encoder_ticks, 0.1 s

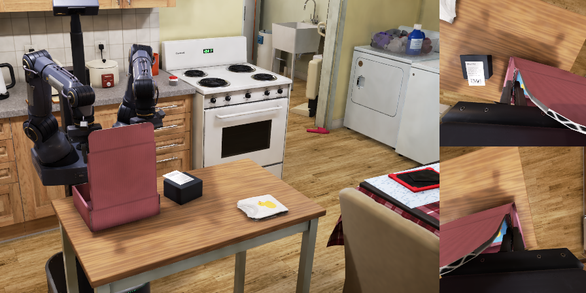R joints -32 33 -22 73 -10 77 24, 535 -133 262, 7 -1 -100, -16 -99 0, 3. L joints -34 35 -20 72 -10 77 31, 530 93 262, 7 1 -100, 19 -98 0, 6. Torso joints 536. Base. Camera 2041 -494 943, -79 47 -38, 50 87 3
1685,2425,1798,2876,1938,2919,2319,3,1656,2449,1825,2863,1933,2928,2396,6,536,0,0,2048

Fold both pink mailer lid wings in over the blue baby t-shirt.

1670,2398,1795,2927,1927,2876,2332,8,1638,2425,1820,2910,1917,2888,2413,8,536,0,0,2048
